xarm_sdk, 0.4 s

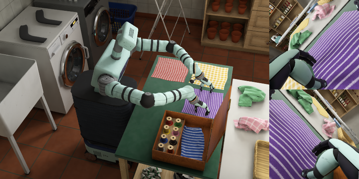R 723 -107 18, 2 1 -100, 100 -1 2, 51, tips 13 7 104, 18 71 105, 3 71 105. L 723 100 19, 2 0 -100, -100 -1 -2, 51, tips 13 -8 105, 18 -71 105, 4 -71 106. Base. Camera 791 -1501 1550, -25 67 -69, 95 30 -5
right.set_servo_cartesian([723.1, -107.4, 17.7, 178.9, -0.4, 89.7])
right.set_gripper_position(539)
right.move_thumb(12.8, 7.4, 104.2)
right.move_index(17.5, 70.8, 105.2)
right.move_middle(3.1, 71.3, 105.4)
left.set_servo_cartesian([722.7, 100.2, 19.1, -179.0, -0.3, -89.4])
left.set_gripper_position(533)
left.move_thumb(12.8, -8.1, 104.9)
left.move_index(17.6, -71.1, 105.0)
left.move_middle(3.7, -71.3, 105.6)
base.move(0.0, 0.0, 0.0)

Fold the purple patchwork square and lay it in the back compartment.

right.set_servo_cartesian([723.0, -107.4, 13.4, 178.9, -0.4, 89.7])
right.move_thumb(12.9, 7.3, 104.2)
right.move_index(17.5, 71.0, 105.2)
right.move_middle(3.2, 71.4, 105.4)
left.set_servo_cartesian([722.7, 100.0, 14.3, -178.9, -0.3, -89.4])
left.set_gripper_position(532)
left.move_thumb(12.8, -8.0, 104.9)
left.move_index(18.1, -71.2, 105.8)
left.move_middle(3.8, -71.3, 105.6)
base.move(0.0, 0.1, 0.0)
